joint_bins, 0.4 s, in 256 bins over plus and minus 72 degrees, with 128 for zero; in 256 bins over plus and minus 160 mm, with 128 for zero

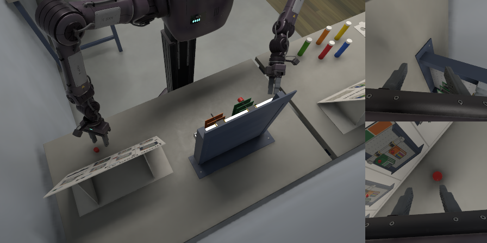R joints -41 128 -48 110 16 -8 -19, 272 -573 858, 28 -17 -95, -70 -71 -8, 50. L joints 38 88 -94 127 16 -11 -29, 419 227 915, 71 -44 -55, 48 -28 83, 70. Torso joints 784. Base. Camera 770 -410 1828, -39 19 -90, 44 90 0

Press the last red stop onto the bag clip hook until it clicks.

126 128 130 123 122 130 130 116 128 128 128 128 128 128 128 162 128 128 128 128
